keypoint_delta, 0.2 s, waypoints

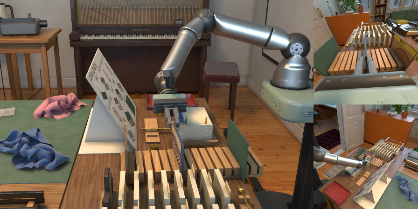R 56 460 1050, 11 34 -93, -99 1 -11, 13. Base. Camera 575, 0 35 94, 100 -1 0

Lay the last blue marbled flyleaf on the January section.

R502505486499499500499499501 B500500500
